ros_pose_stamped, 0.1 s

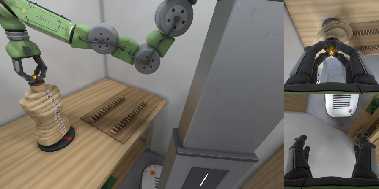R 260 -141 201, 0 0 -100, 0 100 0, 126, tips 18 -74 147, 18 74 147, -18 74 147, -18 -74 147. L 19 729 370, 0 0 -100, 82 -57 0, 0, tips 19 7 146, 18 -6 145, -18 -7 146, -18 9 145. Base. Camera -459 277 637, 85 0 -53, 5 -100 8
right_pose: {position: {x: 0.2599, y: -0.1407, z: 0.2007}, orientation: {x: 0.000, y: 1.000, z: 0.000, w: 0.000}}
right_gripper: {position: 0.1261}
right_thumb: {thumb_x: 0.0184, thumb_y: -0.0738, thumb_z: 0.1467}
right_index: {index_x: 0.0184, index_y: 0.0737, index_z: 0.1467}
right_middle: {middle_x: -0.0184, middle_y: 0.0737, middle_z: 0.1467}
right_ring: {ring_x: -0.0184, ring_y: -0.0737, ring_z: 0.1467}
left_pose: {position: {x: 0.0188, y: 0.7286, z: 0.3696}, orientation: {x: 0.886, y: 0.463, z: -0.002, w: 0.000}}
left_gripper: {position: 0.0000}
left_thumb: {thumb_x: 0.0186, thumb_y: 0.0069, thumb_z: 0.1457}
left_index: {index_x: 0.0184, index_y: -0.0056, index_z: 0.1454}
left_middle: {middle_x: -0.0184, middle_y: -0.0075, middle_z: 0.1457}
left_ring: {ring_x: -0.0184, ring_y: 0.0087, ring_z: 0.1454}
base: {forward: 0.0000, left: 0.0000, turn_left: 0.000}

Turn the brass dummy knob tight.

right_pose: {position: {x: 0.2598, y: -0.1411, z: 0.2007}, orientation: {x: 0.000, y: 1.000, z: 0.000, w: 0.000}}
left_pose: {position: {x: 0.0189, y: 0.7288, z: 0.3707}, orientation: {x: 0.887, y: 0.461, z: 0.000, w: -0.001}}
left_thumb: {thumb_x: 0.0186, thumb_y: -0.0078, thumb_z: 0.1379}
left_index: {index_x: 0.0184, index_y: 0.0141, index_z: 0.1340}
left_middle: {middle_x: -0.0184, middle_y: 0.0148, middle_z: 0.1333}
left_ring: {ring_x: -0.0184, ring_y: -0.0125, ring_z: 0.1339}
